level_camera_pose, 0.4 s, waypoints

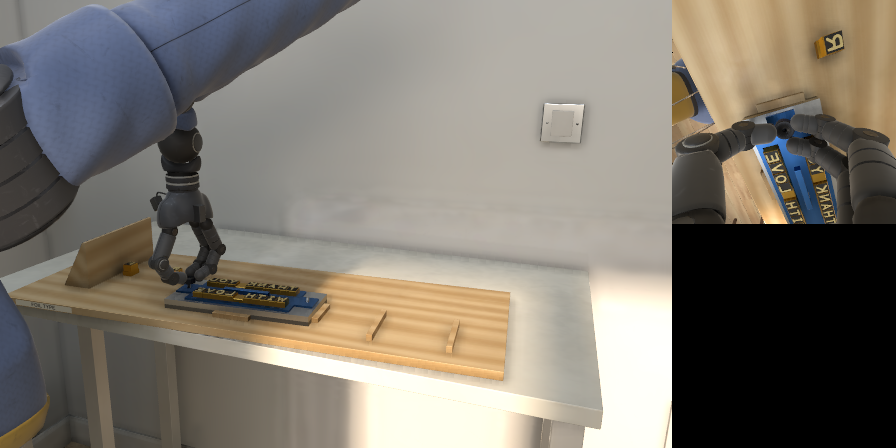R -278 394 1064, 1 100 1, 59 -1 81, 13, tips 0 -20 159, 15 17 160, -15 14 160. Base. Camera 447, 0 26 97, 100 -1 0
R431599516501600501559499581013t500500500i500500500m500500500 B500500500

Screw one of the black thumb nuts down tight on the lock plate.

R431599516501600501559499581000t500504498i500494497m500497499
